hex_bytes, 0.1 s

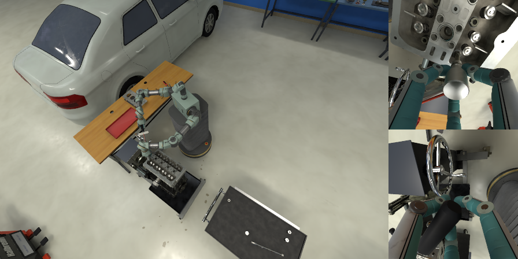R -740 1582 959, -18 97 -18, 91 23 34, 5, tips 0 -14 148, 9 5 146, -8 -2 145. L -600 1538 578, -7 99 -8, 35 -5 -94, 14, tips 0 24 145, 12 -5 146, -8 -3 145. Base. Camera 2515, -7 87 49, 100 9 0

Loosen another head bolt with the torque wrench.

8006FD8137FF7EF767F2A800800800800800800800800800800800800806803761CFE800800800800800800800800800800800800
